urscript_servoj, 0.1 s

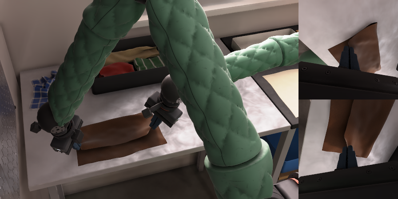R joints 98 -9 -93 100 -102 73 -27, 537 422 48, 24 27 -93, 62 70 36, 2. L joints 155 19 126 123 58 38 -40, 467 676 48, 34 -15 -93, 84 -39 37, 1. Torso joints 550. Camera -356 519 943, 75 -7 -66, -9 -100 0
servoj([1.7180, -0.1501, -1.6314, 1.7403, -1.7824, 1.2805, -0.4722]) # right
rq_move(251) # right
servoj([2.7097, 0.3235, 2.1942, 2.1546, 1.0073, 0.6640, -0.7033]) # left
rq_move(252) # left
set_torso([0.550])

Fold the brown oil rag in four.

servoj([1.7070, -0.1298, -1.6422, 1.7932, -1.8403, 1.2352, -0.4818]) # right
rq_move(255) # right
servoj([2.7035, 0.3465, 2.1666, 2.1662, 1.0558, 0.7157, -0.8397]) # left
rq_move(255) # left
